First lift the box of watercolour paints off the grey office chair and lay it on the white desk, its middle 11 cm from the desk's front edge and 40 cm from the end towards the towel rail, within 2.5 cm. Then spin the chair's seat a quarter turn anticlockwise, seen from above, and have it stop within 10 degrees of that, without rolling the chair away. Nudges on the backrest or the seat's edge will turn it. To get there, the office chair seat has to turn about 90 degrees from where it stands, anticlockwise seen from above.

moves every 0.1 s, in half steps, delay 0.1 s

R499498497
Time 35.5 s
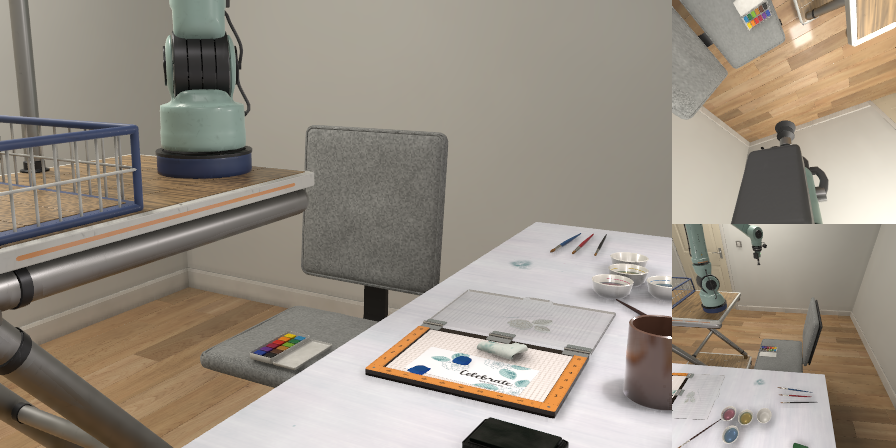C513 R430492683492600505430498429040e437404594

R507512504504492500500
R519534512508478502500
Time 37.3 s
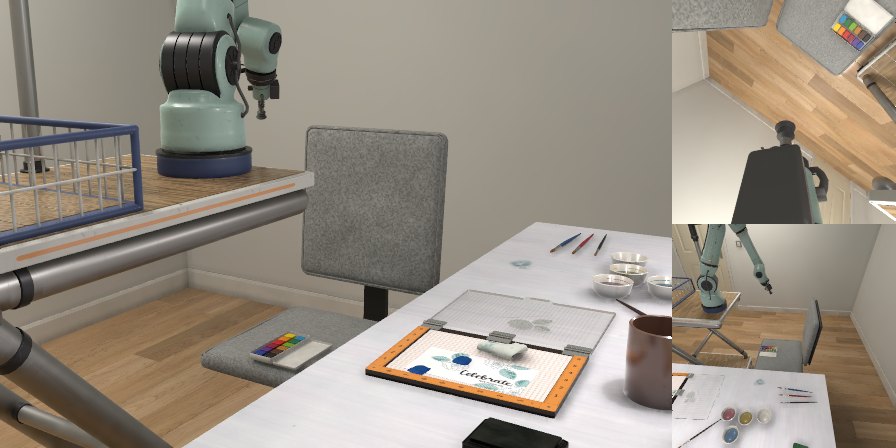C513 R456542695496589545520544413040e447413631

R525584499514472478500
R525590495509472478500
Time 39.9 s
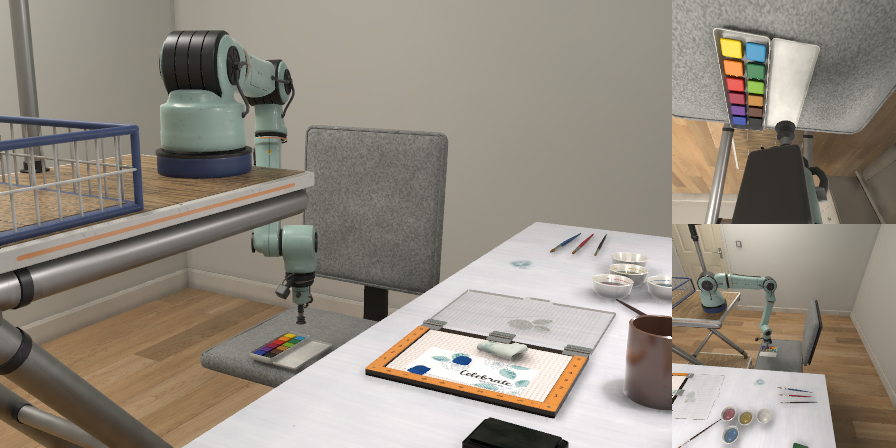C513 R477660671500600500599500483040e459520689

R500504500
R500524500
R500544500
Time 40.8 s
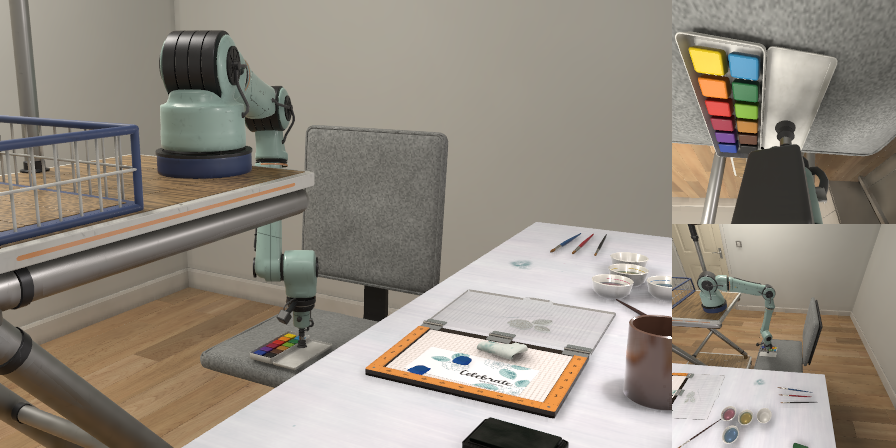C513 R478677672500600500599500483040e459536686

R500518500
R501512498
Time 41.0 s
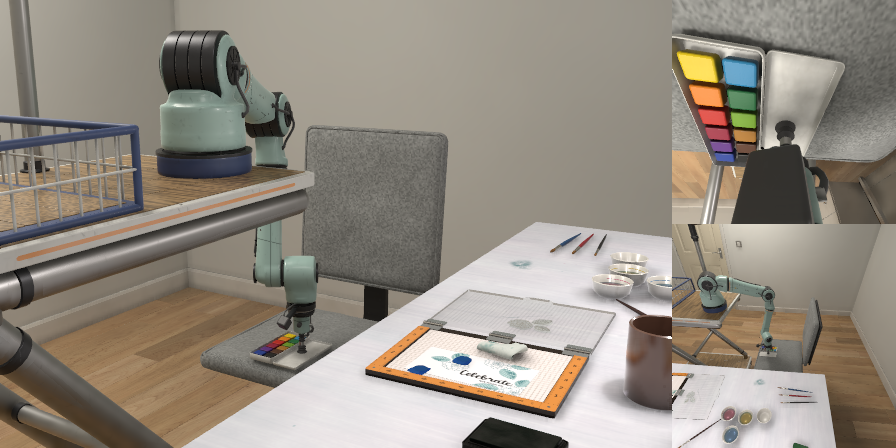C513 R478680672500600500599500483000e459539685

hold
hold
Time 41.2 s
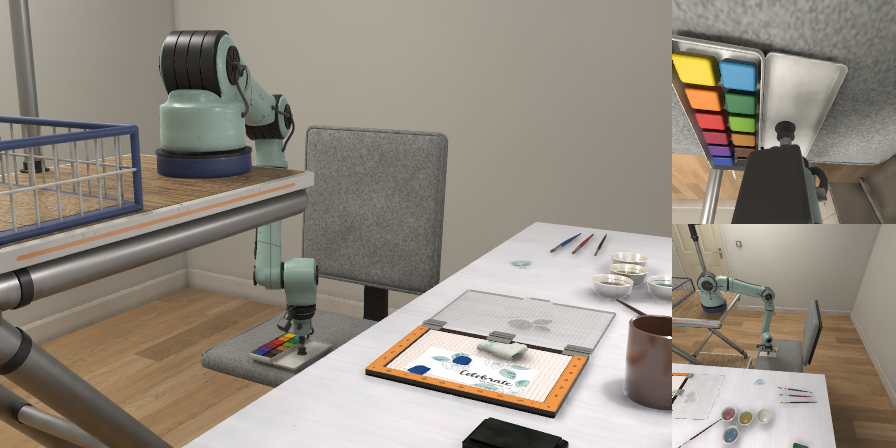C513 R478681672500600500599500483000e459540685

R501492498
R501474498
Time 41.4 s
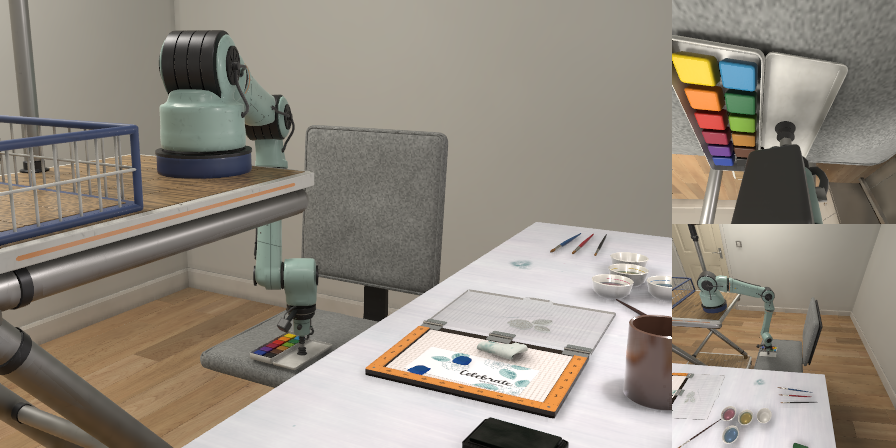C513 R478681672500600500599500483000e459540685

R500452500
R502434496e498440517
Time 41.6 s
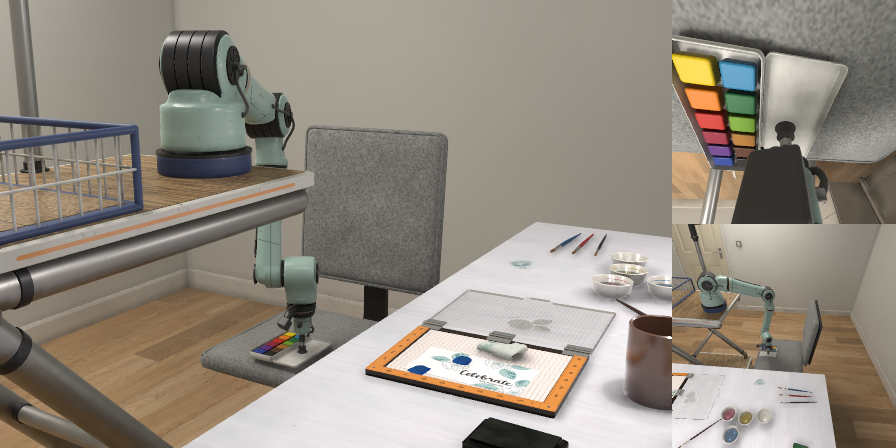C513 R478679672500600500599500483000e459538685

R507420495
R510414494
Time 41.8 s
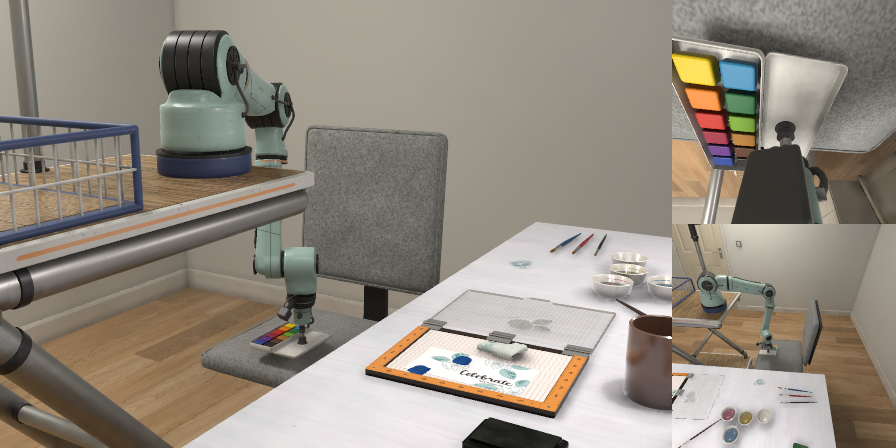C513 R478672672500600500599500483000e458531687

R513422493
R513438493
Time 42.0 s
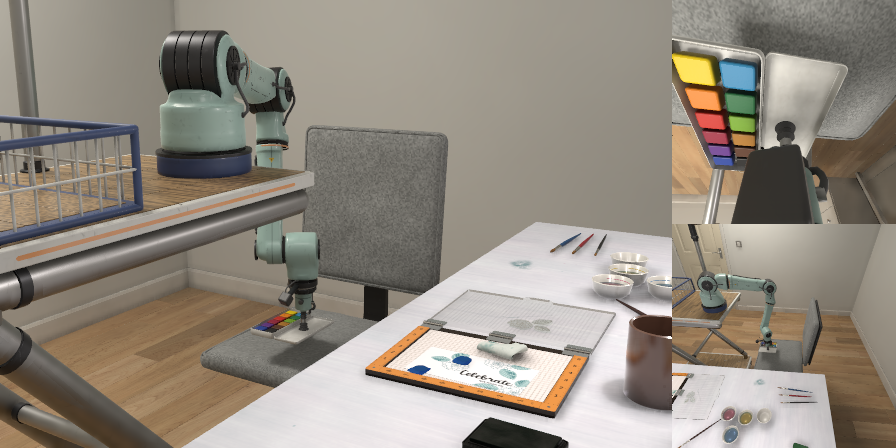C513 R479662671500600500599500483000e460522689

R507466495
R502488496
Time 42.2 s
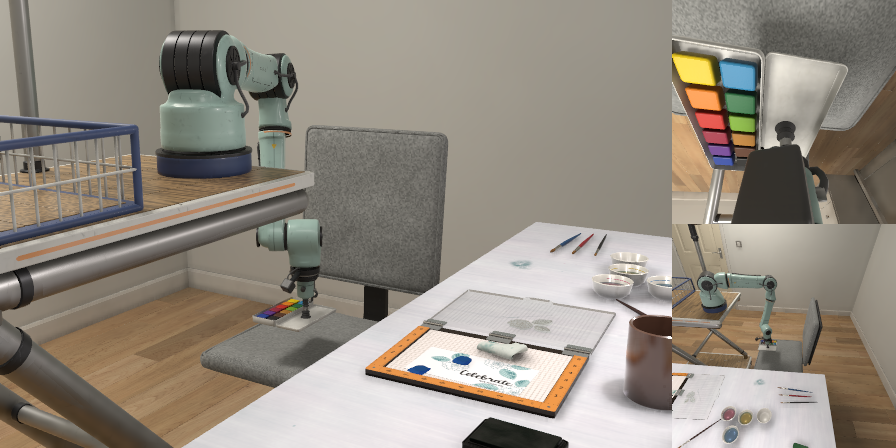C513 R481655670500600500599500483000e461516689

hold
hold
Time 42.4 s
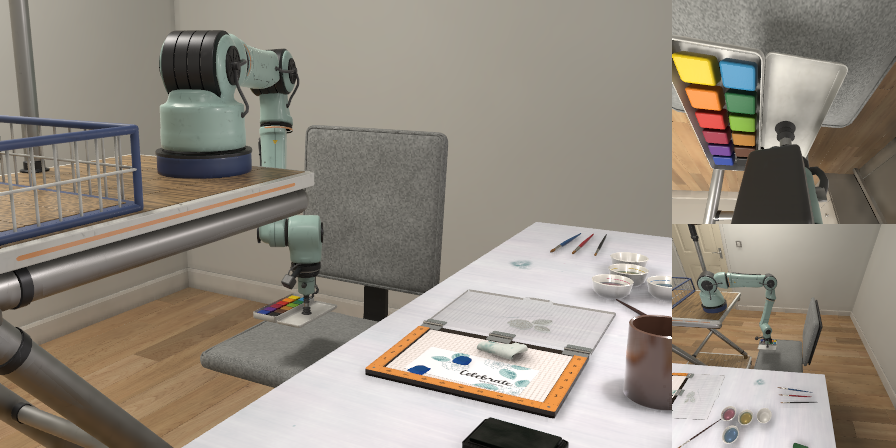C513 R481654670500600500599500483000e462514689

R518480491
R540460480
